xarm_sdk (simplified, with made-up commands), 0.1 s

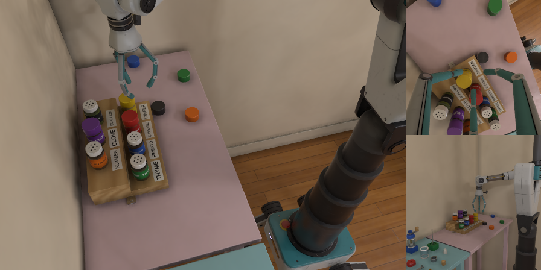R 562 -343 134, -1 2 -100, -53 85 2, 59, tips 0 -36 199, 31 18 199, -30 18 199. Base. Camera 528 386 796, -14 -60 -79, -97 22 0
arm.set_servo_cartesian([562.5, -343.2, 133.8, 178.8, 0.0, -147.7])
arm.set_gripper_position(285)
arm.move_thumb(0.0, -36.0, 199.4)
arm.move_index(30.7, 17.8, 199.3)
arm.move_middle(-30.4, 18.3, 199.2)
base.move(0.0, 0.0, 0.0)

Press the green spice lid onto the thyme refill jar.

arm.set_servo_cartesian([509.5, -392.4, 109.5, 179.2, -0.1, -147.7])
arm.set_gripper_position(286)
arm.move_thumb(0.0, -35.4, 199.1)
arm.move_index(30.8, 17.9, 199.3)
arm.move_middle(-30.6, 18.2, 198.8)
